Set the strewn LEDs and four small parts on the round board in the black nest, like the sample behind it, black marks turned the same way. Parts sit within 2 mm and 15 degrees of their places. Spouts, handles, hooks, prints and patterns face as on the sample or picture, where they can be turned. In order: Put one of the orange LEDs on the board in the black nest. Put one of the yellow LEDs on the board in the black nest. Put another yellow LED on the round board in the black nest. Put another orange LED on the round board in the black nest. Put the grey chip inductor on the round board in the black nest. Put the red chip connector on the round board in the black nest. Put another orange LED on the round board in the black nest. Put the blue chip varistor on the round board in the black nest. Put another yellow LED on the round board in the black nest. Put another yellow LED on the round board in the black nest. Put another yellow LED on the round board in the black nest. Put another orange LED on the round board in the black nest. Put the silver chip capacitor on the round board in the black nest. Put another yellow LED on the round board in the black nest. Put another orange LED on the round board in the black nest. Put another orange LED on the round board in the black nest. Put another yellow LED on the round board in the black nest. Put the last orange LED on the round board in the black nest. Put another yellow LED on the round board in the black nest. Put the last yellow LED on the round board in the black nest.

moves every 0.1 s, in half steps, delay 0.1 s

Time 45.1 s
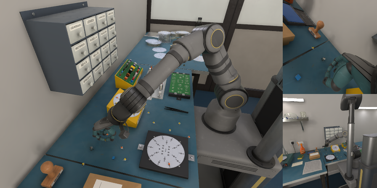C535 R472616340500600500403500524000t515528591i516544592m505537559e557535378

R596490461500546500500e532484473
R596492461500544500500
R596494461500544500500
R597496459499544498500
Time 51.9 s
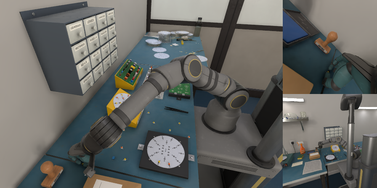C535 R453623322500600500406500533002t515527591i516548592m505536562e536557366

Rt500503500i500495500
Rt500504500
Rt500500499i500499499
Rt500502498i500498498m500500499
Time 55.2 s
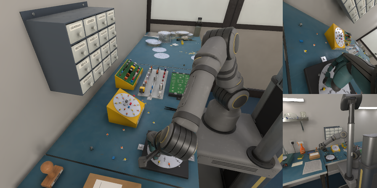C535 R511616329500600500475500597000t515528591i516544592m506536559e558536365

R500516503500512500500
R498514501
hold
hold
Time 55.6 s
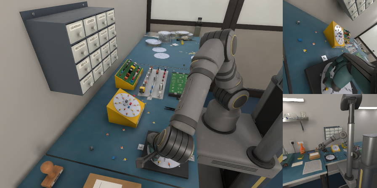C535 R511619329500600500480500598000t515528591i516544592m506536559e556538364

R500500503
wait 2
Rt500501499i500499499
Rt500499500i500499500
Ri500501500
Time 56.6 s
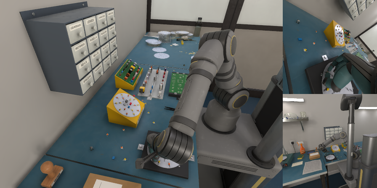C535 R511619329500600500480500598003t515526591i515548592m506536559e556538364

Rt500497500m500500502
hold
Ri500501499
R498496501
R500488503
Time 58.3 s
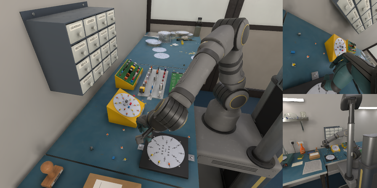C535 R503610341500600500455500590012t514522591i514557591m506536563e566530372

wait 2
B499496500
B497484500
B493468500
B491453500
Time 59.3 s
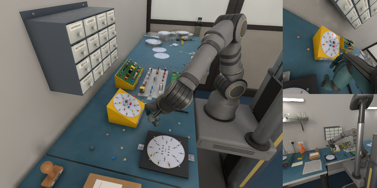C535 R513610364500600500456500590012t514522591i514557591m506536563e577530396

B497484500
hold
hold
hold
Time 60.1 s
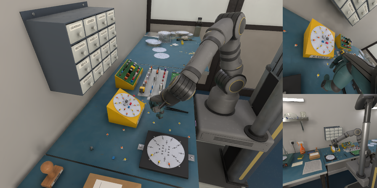C535 R516610369500600500455500589012t514522591i514557591m506536563e579530400

R485490546500478500500
R481488564500470500500
R476488578500460500500
R475492589500454500500
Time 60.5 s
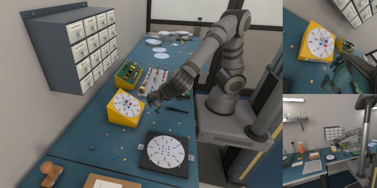C535 R513608378500600500442500581012t514522591i514557591m506536563e586527403

R472502596500452500500
R470514600500452500500
R470530600500450500500
R471542597500452500500
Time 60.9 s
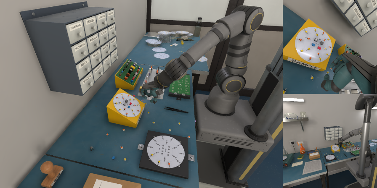C535 R508610394500600500421500562012t514522591i514557591m506536563e595525405

R474548585500458500500
R477546570500466500500
R483538548500478500500
R488528531
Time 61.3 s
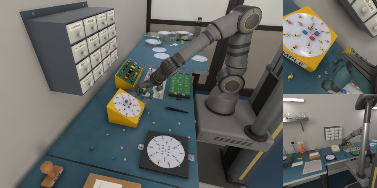C535 R504618407501600500410501543012t514522591i514557591m506536563e593526407

R493516518
R494508509
R496504505
hold
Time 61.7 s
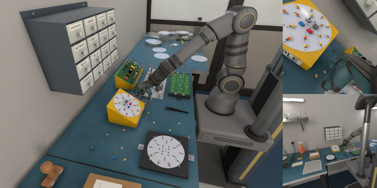C535 R503620409501600500409501542012t514522591i514557591m506536563e591526408

R498500501500498500500
hold
hold
hold
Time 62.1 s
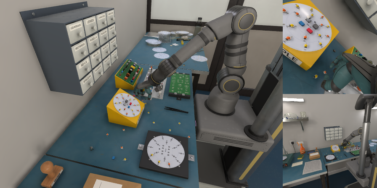C535 R503620409500600500409500541012t514522591i514557591m506536563e591526408

hold
hold
R500500500
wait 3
R497508500500514500500t500505499i500495500
R493514498498526501500
R493518498498528501500
R496516501t500502500i500495500
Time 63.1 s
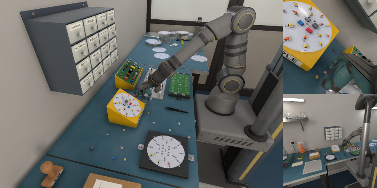C535 R503621409500600500413500549006t514525590i515553591m506536563e588527409

R498510501i500495500
Rt500501500
Rt500502500i500495500
Rt500503500i500495500
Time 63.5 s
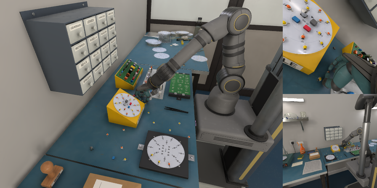C535 R502623409500600499415500553002t514527590i515548592m506536563e586527409

Rt500504500
Rt500504500i500496499
Rt500500499i500499499
Rt501501498i501497498m500500498
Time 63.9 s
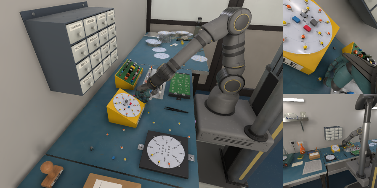C535 R502623409500600499415500553000t514529591i516545592m506536563e586527409

Rm500500497
R498498501t500503499
R498490501i500498499m500500498
R500480500t500503500m500500498
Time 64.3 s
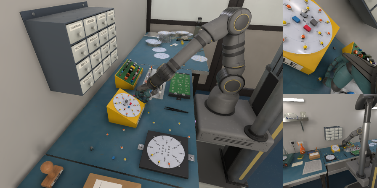C535 R502623409500600499415500553000t515528590i516545592m506536560e586527409

R502468493500498500500
R502460483
R505448464500494500500
R508440444502494499500
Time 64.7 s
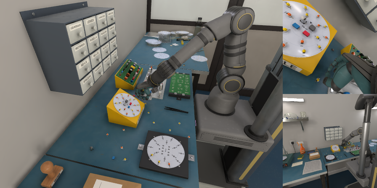C535 R503618407500600499415500552000t514529591i516545592m506536558e591526408

R514438419502490499500
R519442403500488500500
R527462390500486500500
R533480385500486500500
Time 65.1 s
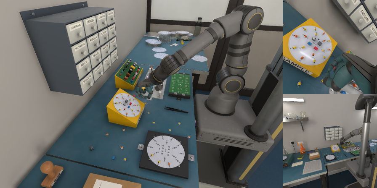C535 R505608394500600500412500547000t515529591i516545592m506536558e596525405

R538500384500486500500
R541510384499484498500
R543518385499484498500
R543522385499484498500
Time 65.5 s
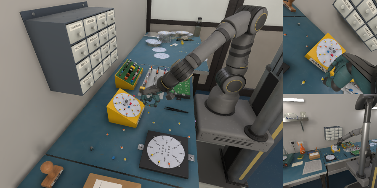C535 R511608374500600500408500540000t515529591i516545592m506536558e596526403

R545526386500484500500i500498500m500500501
R541526389498486501500
R537526402498486501500
R528526424497490500500
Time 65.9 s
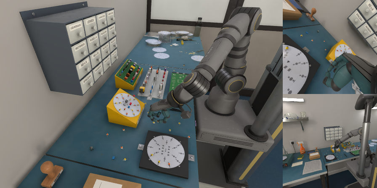C535 R519612355500600501405500532000t515529591i516545593m506536559e589527400

R515524456499492498500
R504520482i500497498
R496514498
R495508504
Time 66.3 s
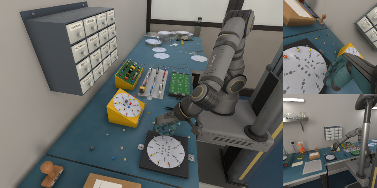C535 R521616347500600500404500527000t515529591i516545593m506536559e584529398

hold
hold
hold
R502504506500516500500
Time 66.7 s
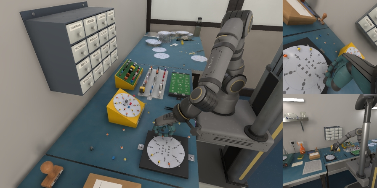C535 R521617347500600500404500527000t515529591i516544592m506536559e584529398

R503510508500530500500
R503514508500534500500
R501514504500526500500
hold
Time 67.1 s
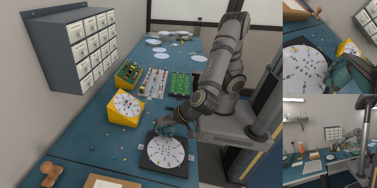C535 R521619348500600500409500542000t515529591i516544592m506536559e581530397

hold
hold
hold
Rt500501499i500499499
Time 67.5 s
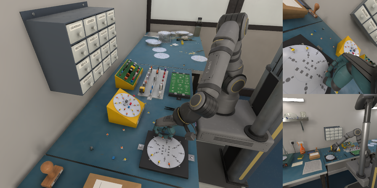C535 R521619348500600500410500544000t515529591i516544592m506536559e580531396

Rt499500500i500499500
Rt500499500i500501500
Rt500498500i500502500
Rt500497500i499504500
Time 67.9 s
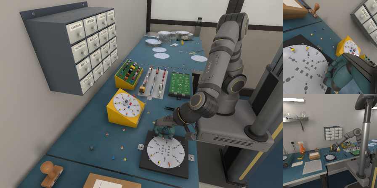C535 R521619348500600500410500544000t514529591i516545592m506536559e580531396

Rt500492500i499510499m500500502
Rt499490500i498513500
Rt500493500
Rt500498500i499505500m499500502
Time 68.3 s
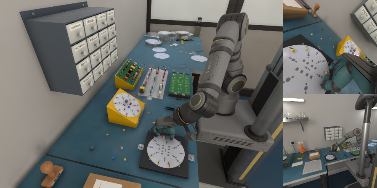C535 R521619348500600500410500544014t514520591i514557592m506536561e580531396

hold
R500496503
R500490503
R495480506
R488472514500498500500
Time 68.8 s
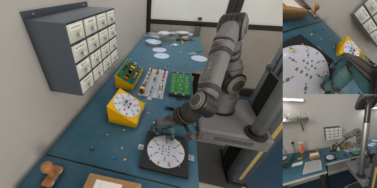C535 R521618348500600500410500544014t514520591i514558592m505536562e581530397

R472464529500494500500
R453460548500488500500
R435456567500484500500
R424454582498480501500
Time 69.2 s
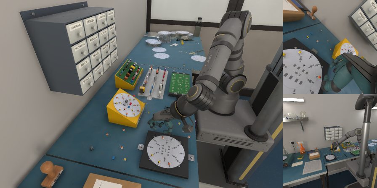C535 R516613353500600500409500540014t514520591i514558592m505536562e585528400

R420452593498480501500
R420452600500478503500
R425454607501478502500
R432456609501478502500
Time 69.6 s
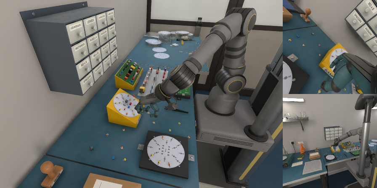C535 R503605368500600500404500529014t514520591i514558592m505536562e589527404

R438458614500478500500
R441460617500478500500
R442468619500476500500
R441484622500476500500
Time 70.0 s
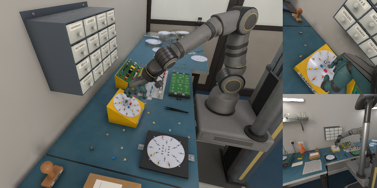C535 R493598387500600500401500517014t514520591i514558592m505536562e590526407

R442510616500476500500
R445542609501478502500e448520554
R449570596501480502500
R452588586501482502500
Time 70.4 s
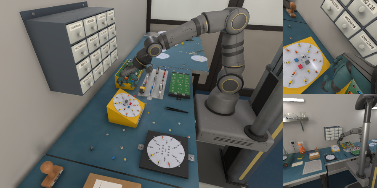C535 R483600405500600500400500504014t514520591i514558592m505536562e582529415

R457590572500484500500
R463580558500488500500
R471562542500492500500
R480542527
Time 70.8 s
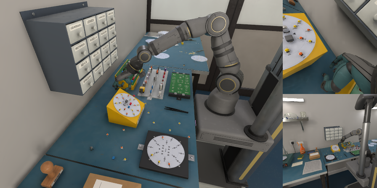C535 R476615417500600500400500495014t514520591i514558592m505536562e572536425

R486526515
R493514508
hold
R498500501
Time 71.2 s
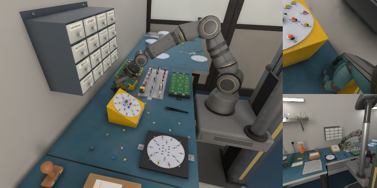C535 R474619420500600500400500494014t514520591i514558592m505536562e570538426

R498500501
hold
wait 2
R500506497500498500500t500503500i500497500
R499512496t501505500i501495500
